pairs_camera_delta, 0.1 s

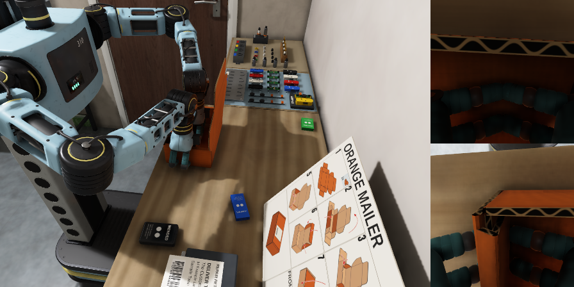R -101 68 886, -5 80 59, 18 -58 80, 7, tips 19 -11 107, 19 13 107, -19 15 105, -19 -10 107. L -68 -24 1002, -2 75 66, 13 -65 75, 0, tips 19 5 106, 19 -4 106, -19 -4 106, -19 5 105. Base. Camera 634, 0 -75 -66

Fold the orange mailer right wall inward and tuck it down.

R: position x=+0 y=+0 z=-1 rotation rx=+2.7 ry=+0.3 rz=-0.3 grip=-2 thumb thumb_x=+0 thumb_y=+0 thumb_z=+0 index index_x=+0 index_y=-2 index_z=-2 middle middle_x=+0 middle_y=+2 middle_z=+1 ring ring_x=+0 ring_y=+2 ring_z=-2 | L: position x=+0 y=+5 z=+6 rotation rx=+0.2 ry=-0.3 rz=+0.3 thumb thumb_x=+0 thumb_y=-8 thumb_z=-5 index index_x=+0 index_y=+13 index_z=-9 middle middle_x=+0 middle_y=+11 middle_z=-8 ring ring_x=+0 ring_y=-12 ring_z=-8 | base forward=+0 left=+0 turn_left=+0.0
